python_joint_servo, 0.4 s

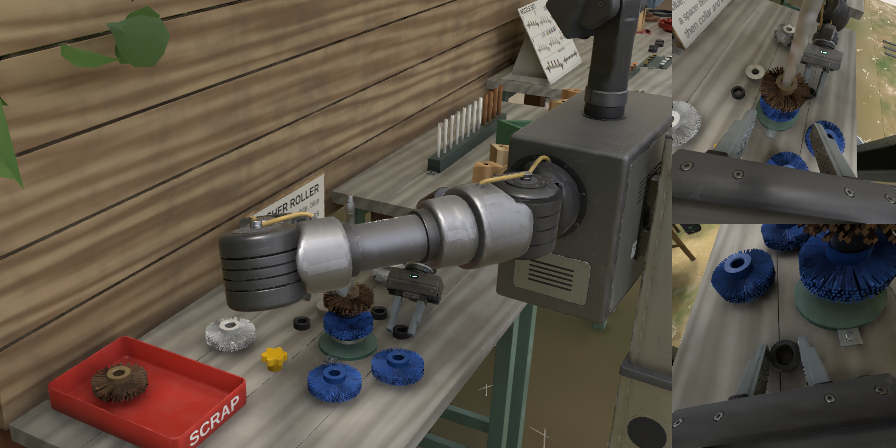R joints 46 31 -71 101 -52 -2 -140, 405 -14 18, -13 76 -64, 98 18 0, 34. L joints 92 62 -110 122 -28 10 -110, 456 191 189, 13 -76 -64, -99 -17 1, 66. Torso joints 702. Camera -326 1299 914, 51 -76 -41, -83 -56 0
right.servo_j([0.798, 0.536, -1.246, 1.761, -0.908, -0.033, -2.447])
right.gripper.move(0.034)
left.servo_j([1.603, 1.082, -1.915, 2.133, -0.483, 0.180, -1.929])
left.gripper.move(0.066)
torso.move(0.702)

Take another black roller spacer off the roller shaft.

right.servo_j([0.801, 0.533, -1.248, 1.754, -0.913, -0.029, -2.444])
right.gripper.move(0.060)
left.servo_j([1.584, 1.050, -1.911, 2.137, -0.469, 0.133, -1.915])
